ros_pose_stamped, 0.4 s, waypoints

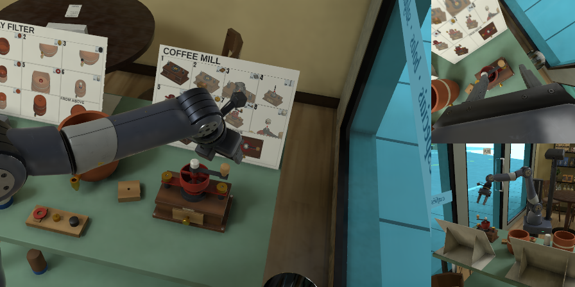R 352 -486 295, 40 -28 -87, -58 -81 -1, 70. Base. Camera -310 -381 995, 70 -9 -71, -9 -100 4
pose: {position: {x: 0.3516, y: -0.4862, z: 0.2952}, orientation: {x: 0.921, y: -0.297, z: 0.242, w: 0.074}}
gripper: {position: 0.0703}
base: {forward: 0.0000, left: 0.0000, turn_left: 0.000}

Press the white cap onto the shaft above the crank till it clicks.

finished: true
